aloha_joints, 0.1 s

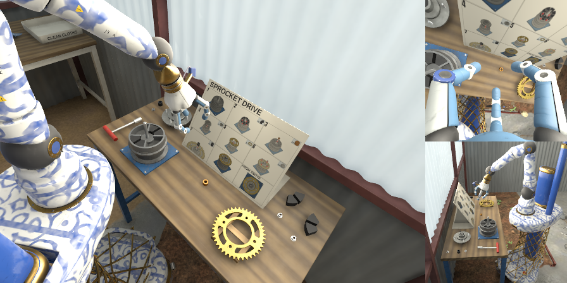R joints -3 1 -53 130 1 27 86, 320 -309 254, 23 -29 -93, -73 -69 4, 62, tips 0 -39 147, 34 19 147, -33 19 147. Torso joints 576. Base. Camera -248 -425 756, 69 5 -72, 15 -99 7
[-0.044, 0.024, -0.917, 2.269, 0.016, 0.478, 1.495, 0.44, 0.000, -0.039, 0.147, 0.034, 0.019, 0.147, -0.033, 0.019, 0.147, 0.576, 0.000, 0.000, 0.000]

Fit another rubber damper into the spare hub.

[-0.038, 0.030, -0.919, 2.267, 0.037, 0.477, 1.472, 0.44, 0.000, -0.039, 0.147, 0.034, 0.019, 0.147, -0.034, 0.020, 0.147, 0.576, -0.005, -0.009, -0.001]
